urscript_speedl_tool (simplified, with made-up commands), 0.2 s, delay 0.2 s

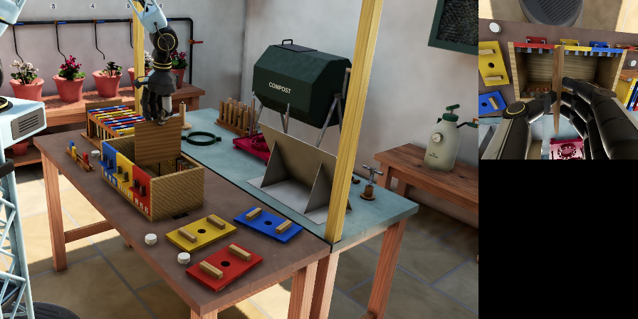R -242 520 1521, -7 99 10, -62 -13 78, 2, tips 0 -13 175, 30 13 178, 0 13 178, -30 12 178. Base. Camera 832, 3 40 92, 100 -7 0

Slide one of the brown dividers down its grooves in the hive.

speedl(in_tool([-0.001, 0.000, 0.004, 0.00, 0.03, 0.00]), a=5)
rq_move(255)
set_thumb([0.000, 0.000, 0.000])
set_index([0.000, 0.000, 0.000])
set_middle([0.000, 0.000, 0.000])
set_ring([0.000, 0.000, 0.000])
set_base([0.000, 0.000, 0.00])
